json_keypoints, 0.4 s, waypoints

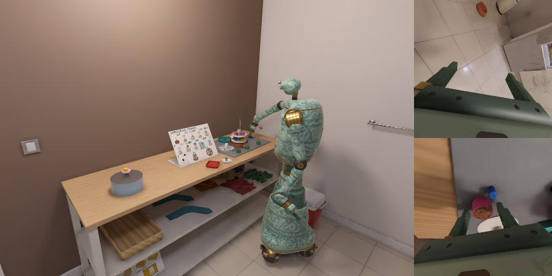R 436 -595 898, 34 -2 -94, 6 100 0, 60. L -77 325 589, -75 26 -60, -18 80 57, 110. Base. Camera 128 1799 1621, 31 -90 -30, -95 -32 0
{"right": {"points": [395.7, -592.0, 1011.0, 433.7, -634.4, 898.1, 438.2, -554.8, 897.8]}, "left": {"points": [13.7, 293.9, 660.8, -88.3, 377.5, 625.8, -65.4, 273.3, 551.5]}, "base": [0.0, 0.0, 0.000]}

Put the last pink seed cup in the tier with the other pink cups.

{"right": {"points": [395.9, -592.1, 1010.1, 434.6, -624.7, 897.2, 438.0, -564.9, 897.0]}, "left": {"points": [13.6, 294.0, 660.7, -88.4, 377.6, 625.7, -65.5, 273.4, 551.4]}}
